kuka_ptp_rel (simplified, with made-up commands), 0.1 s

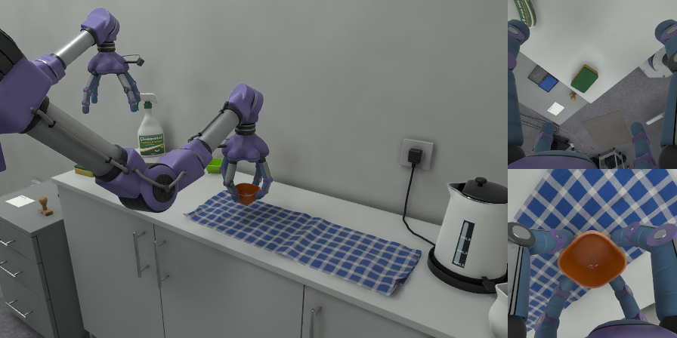R joints 36 14 74 68 -143 60, 664 -383 86, 1 0 -100, 99 -15 0, 74, tips 0 -47 178, 47 0 178, 0 47 178, -47 0 178. L joints 64 -6 54 71 -164 159, 753 194 274, 0 0 -100, -16 -99 0, 195, tips 0 110 179, 110 0 179, 0 -110 179, -110 0 179. Camera -331 -893 600, 84 41 -37, 44 -90 0

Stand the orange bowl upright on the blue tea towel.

R: PTP_REL {A1 -0.58, A2 0.31, A3 -0.95, A4 -1.86, A5 2.86, A6 -2.44}
R: GRIP(59.6)
